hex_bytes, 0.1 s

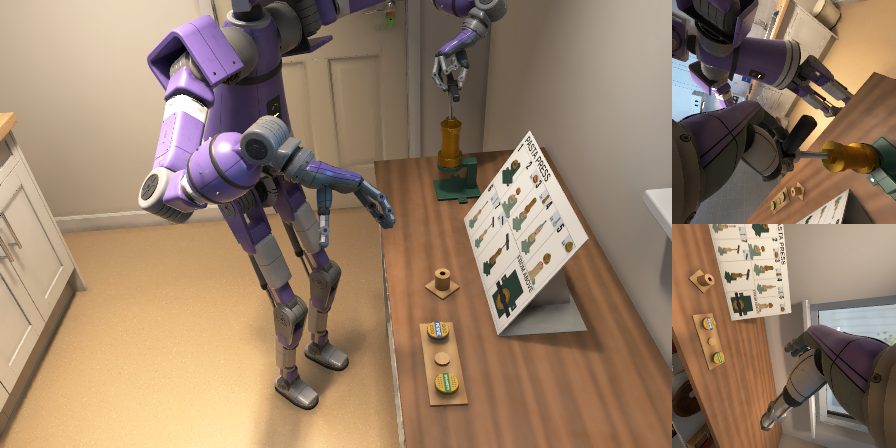R -26 643 806, 25 72 -65, 94 0 35, 96, tips 15 -12 123, 21 106 124, 4 106 125, -13 107 122. L 239 682 1435, -2 87 -50, 100 2 0, 19, tips 11 -28 124, 24 -62 125, 6 -62 124, -10 -43 56. Base. Camera 1014, -6 61 79, 100 9 0

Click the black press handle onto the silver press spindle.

8008008008008008000008008008008008008008008008008008008007D58037B47FC7E87FDF52800800800800800800800800800800800800800800800
